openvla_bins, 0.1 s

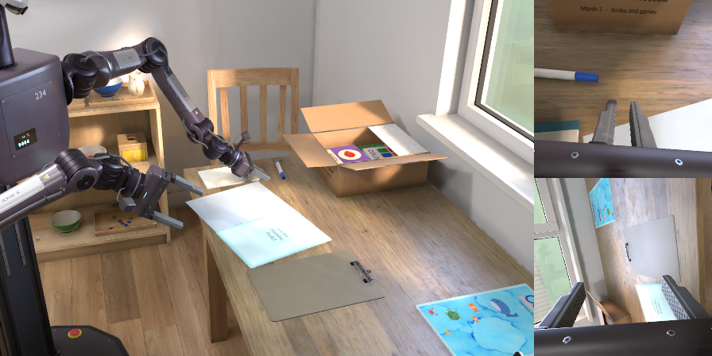R -184 69 1458, 85 40 35, -51 79 34, 90. L -5 -6 2153, 79 45 41, 19 47 -86, 15. Camera 1056, 0 -88 -47

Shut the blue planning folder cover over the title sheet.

128 124 126 128 128 128 208 128 127 127 128 128 128 36
